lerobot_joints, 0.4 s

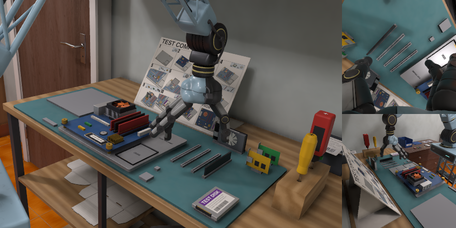R joints 3 26 9 108 -9 49 -137, 672 32 92, -3 -5 -100, -85 53 0, 144, tips 0 -84 176, 30 125 157, 0 83 178, -30 125 157. Torso joints 464. Base. Camera 79 -598 514, 57 72 -39, 80 -59 8
{"j1.pos": 2.8, "j2.pos": 26.1, "j3.pos": 8.7, "j4.pos": 107.5, "j5.pos": -8.5, "j6.pos": 48.7, "j7.pos": -136.9, "grip.pos": 94, "thumb_x.pos": 0.0, "thumb_y.pos": -84.4, "thumb_z.pos": 176.0, "index_x.pos": 30.3, "index_y.pos": 124.8, "index_z.pos": 156.8, "middle_x.pos": 0.0, "middle_y.pos": 82.6, "middle_z.pos": 177.9, "ring_x.pos": -30.3, "ring_y.pos": 124.6, "ring_z.pos": 157.0, "t1.pos": 463.6, "forward.pos": 0.0, "left.pos": 0.0, "turn_left.pos": 0.0}

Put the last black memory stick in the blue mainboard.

{"j1.pos": 12.1, "j2.pos": 27.3, "j3.pos": 14.5, "j4.pos": 106.5, "j5.pos": -10.5, "j6.pos": 47.3, "j7.pos": -168.2, "grip.pos": 94, "thumb_x.pos": 0.0, "thumb_y.pos": -84.4, "thumb_z.pos": 176.1, "index_x.pos": 30.3, "index_y.pos": 124.7, "index_z.pos": 156.4, "middle_x.pos": 0.0, "middle_y.pos": 82.0, "middle_z.pos": 178.1, "ring_x.pos": -30.3, "ring_y.pos": 124.9, "ring_z.pos": 156.8, "t1.pos": 464.5, "forward.pos": 0.0, "left.pos": 0.0, "turn_left.pos": 0.0}
